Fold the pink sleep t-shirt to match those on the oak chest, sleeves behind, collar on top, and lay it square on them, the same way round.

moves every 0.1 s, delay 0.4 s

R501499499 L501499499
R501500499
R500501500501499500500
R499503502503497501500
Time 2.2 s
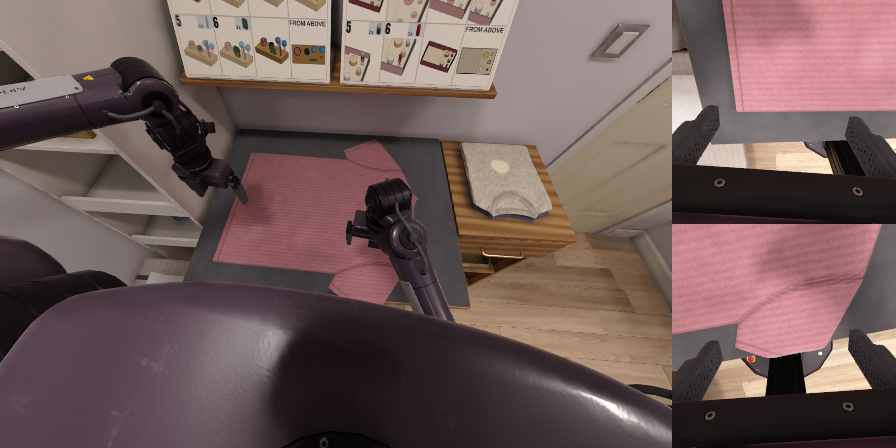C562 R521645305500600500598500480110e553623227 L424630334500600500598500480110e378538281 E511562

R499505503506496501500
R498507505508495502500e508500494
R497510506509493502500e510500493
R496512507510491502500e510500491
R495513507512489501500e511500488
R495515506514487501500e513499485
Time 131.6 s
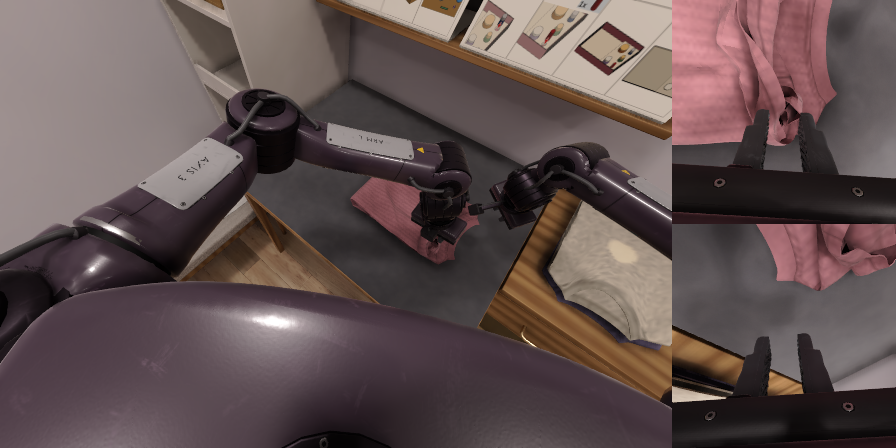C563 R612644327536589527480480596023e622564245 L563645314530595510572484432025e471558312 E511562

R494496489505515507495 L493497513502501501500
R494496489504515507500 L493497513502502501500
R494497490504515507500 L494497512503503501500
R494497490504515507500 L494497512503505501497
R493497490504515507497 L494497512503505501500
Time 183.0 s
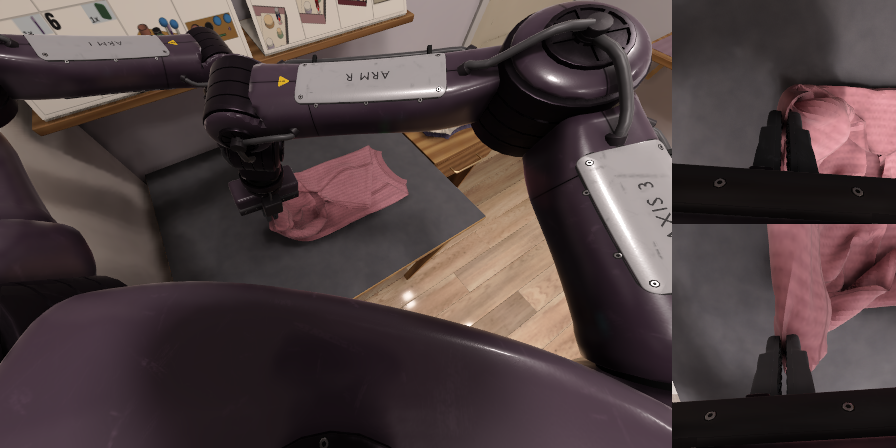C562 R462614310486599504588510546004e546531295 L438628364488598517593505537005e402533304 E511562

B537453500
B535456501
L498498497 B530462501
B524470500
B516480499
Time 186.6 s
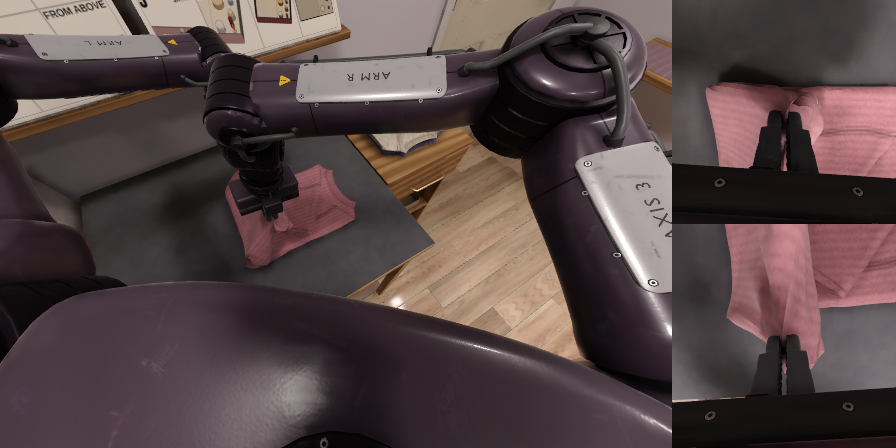C563 R462614310486599504588511546004e543532294 L438627363488598517593505537005e399532302 E511562

R514507508505500499500 L509503503503500493500e491514496
R516510510506500499500 L510505503504500492500
R518512511507501499500 L510505504504500491500
R518513510508501499500 L511505504504500490500
R516513509508500499500 L511506504504500490500
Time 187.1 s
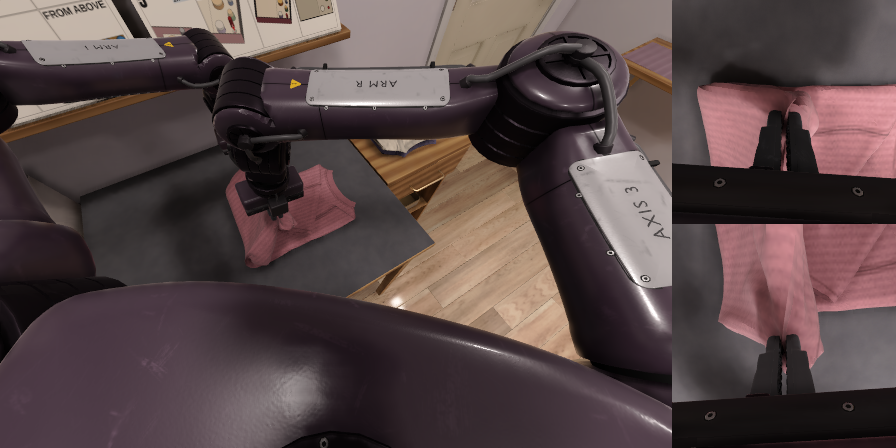C563 R465616312487599508588508546004e545536295 L439628364493598519593500537005e397534301 E511562

R515514508508500498500 L510506504505500490500
R514515508507500496500 L509506503505500490500
R513515507506500493500 L509507503504500489500
R514516506506500491500 L509507503504500489500
R513517505506500490500 L508507503505500490500
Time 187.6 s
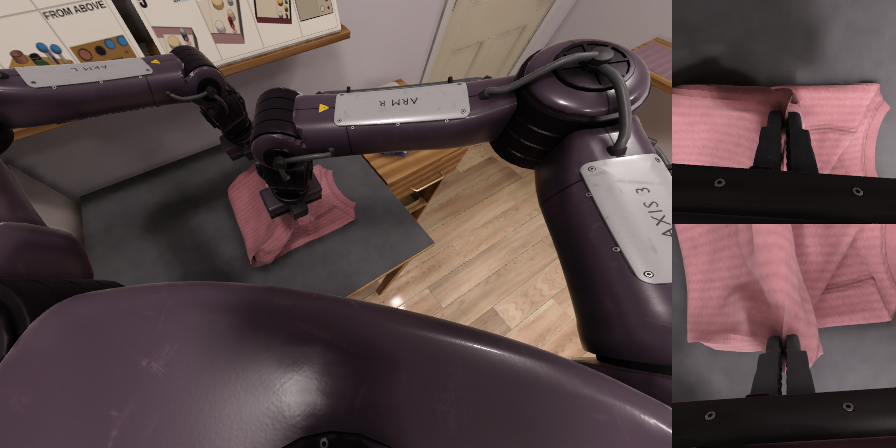C563 R473624318489597522589500546004e552538295 L445632367510596526591481536005e392539297 E511562

R513517505506500490500 L508507502505500490500
R512516504506500490500 L508507502504500490500
R510515503505500491500 L507507501504500490500
R508512502504500492500 L505505501503500492500
R505509501503500495500 L504503500502500495500
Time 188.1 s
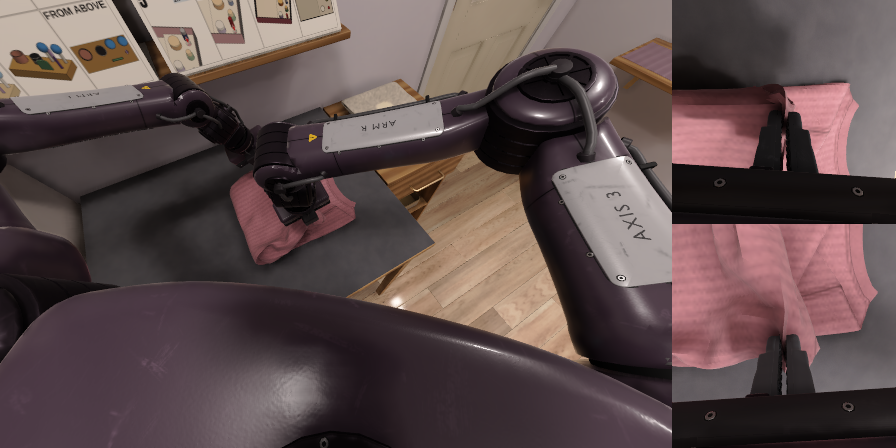C563 R481634323505594534587479545004e545540295 L450637370529589534585459534004e386546292 E511562

R503505500502500497500 L503501500502500497500
hold
hold
R501499498
hold
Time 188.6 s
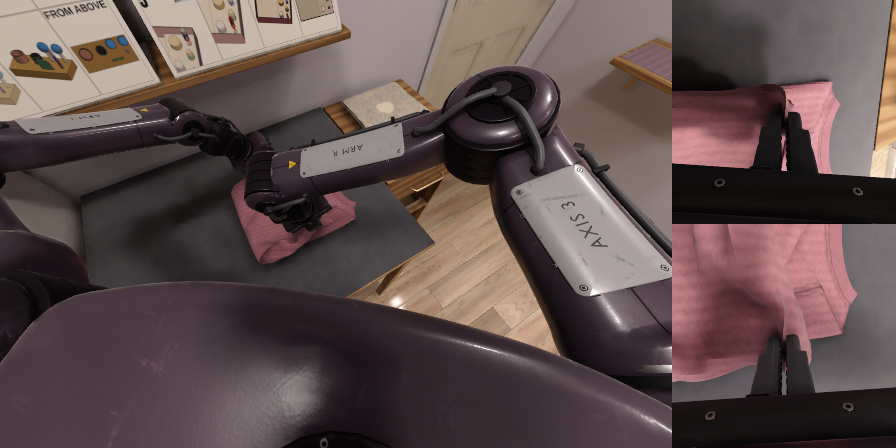C563 R485641325516590540583466543004e538543294 L452640371540583539579447531004e384549289 E511562

hold
R502500499 L502499499
hold
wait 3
R501498498499500500500 L500497499499500501500
R501496498498501501500 L500494499499500502500
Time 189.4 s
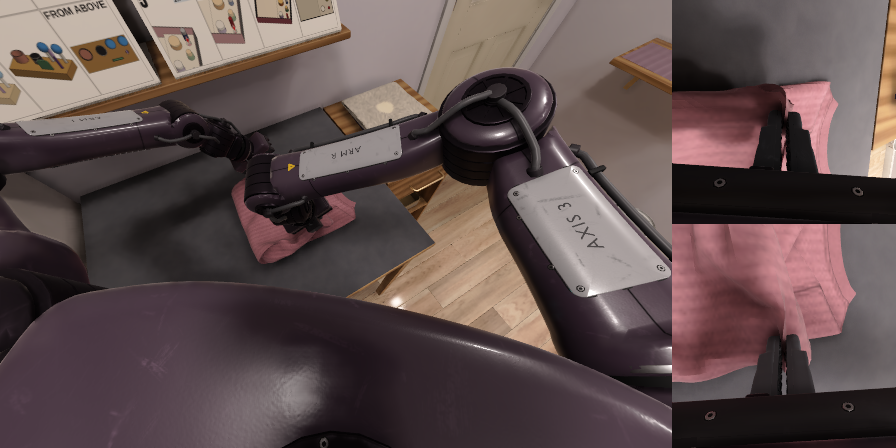C563 R485641325516590540583466543004e538543294 L453640371541583539579447531004e384549289 E511562

R501495499497501502500 L500492499499500504500
R500496498497500503500 L500492499498500505500
R500497498496501503500 L500492499497500506500
R500497498496501503500 L499494498497501506500
R500498497496501504500 L498497498497501507500e510492511
R499500497496500505500 L497500497497500508500
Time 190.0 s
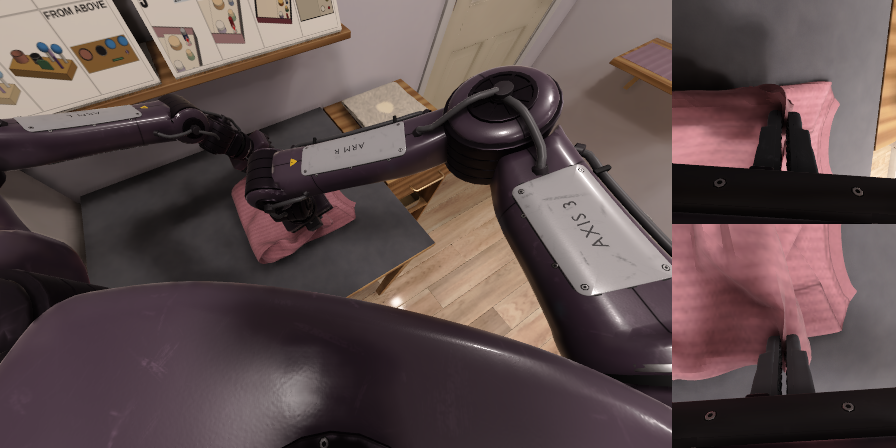C563 R485639324515592536584469544004e541543295 L452638371537585537581451532004e385547290 E511562

R498502497496500506500 L496501497497499509500
R498504496496500507500 L494503495496500510500
R497506495497500508500 L493505494496500511500
R497507495497500507500 L492506494496500510500e511504511
R498506495497500505500 L493505495497500508500
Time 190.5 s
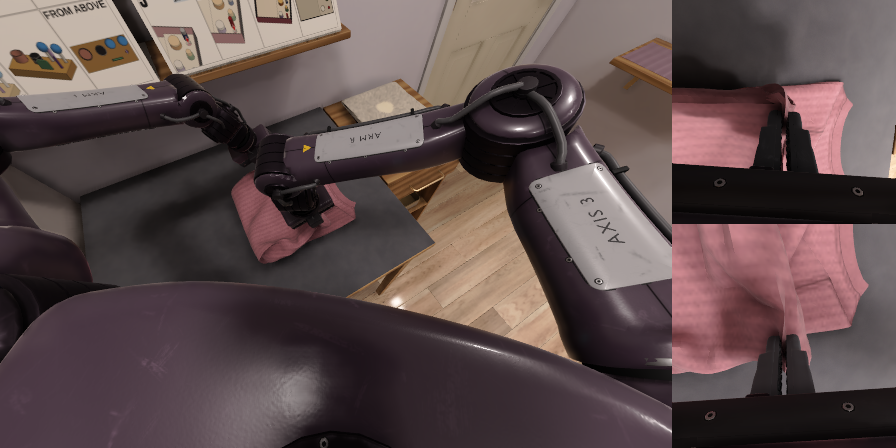C563 R484639324508595529587479545004e546544296 L451637370525591532587464534004e389544295 E511562

R498504496498500504500 L495505496498500505500
L498502497499500503500
R500500498
hold
hold
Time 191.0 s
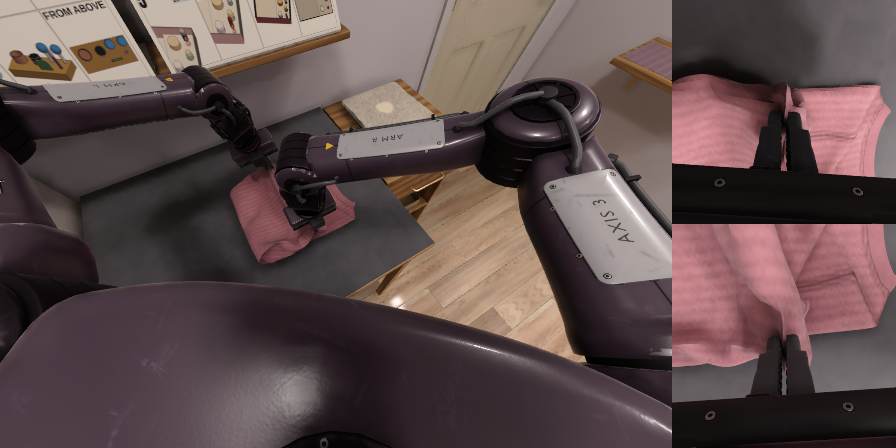C563 R482643322497597523589492545004e552547296 L447640368510596526591481536004e393544299 E511562

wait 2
R499501498 L498501497500500501500
R496503496499500501500 L494504495500500502500
R493505494 L491507493499500503500
R491506493498500502500 L490508493499500503500
R491507492498500502500 L489509493499500503500
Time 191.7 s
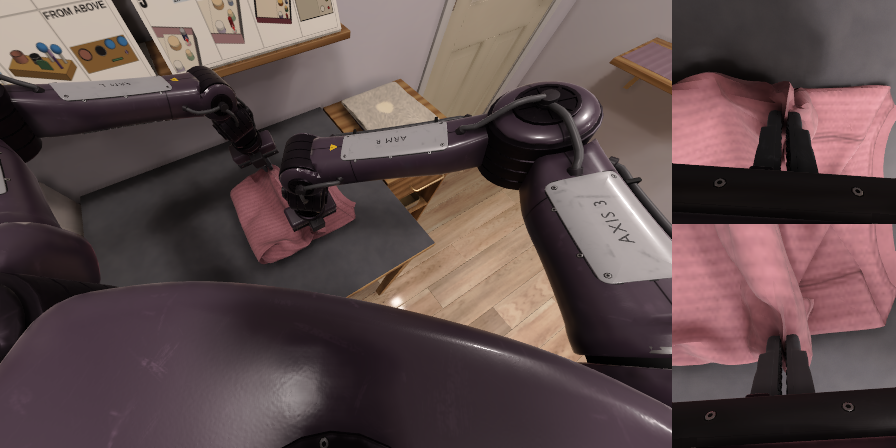C563 R482643322496597523589493546004e552548296 L446641368508596525592483536004e394544300 E511562

R491507492498500502500 L489509492499500503500
R491507493499500503500 L490510492499500504500
R491508493499500503500 L491510492499500503500
R493508493499500503500 L492510493499500503500
R493508494499500503500 L492510494499500503500e499509500
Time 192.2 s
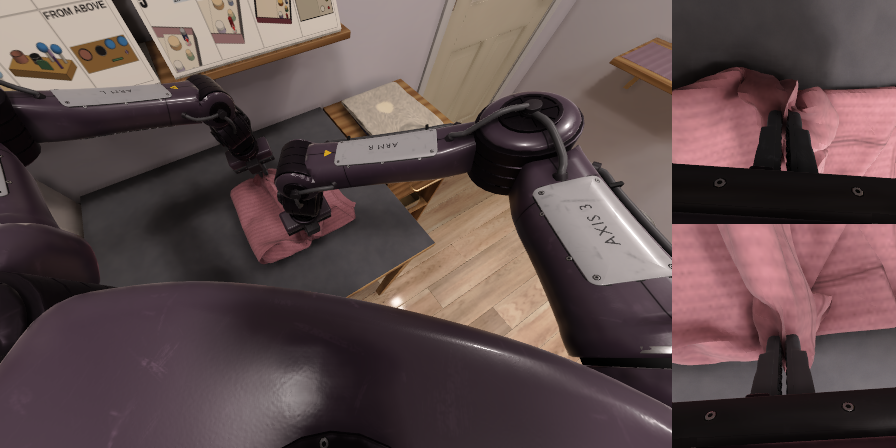C563 R477647319493598520589497546004e549551296 L441645365503597523592488536004e393546299 E511562

R495507494499500502500e500511499 L494508495
R496504496499500501500e500514498 L495505497500500502500
Re500508499 L498501498
R501500499
R501500498
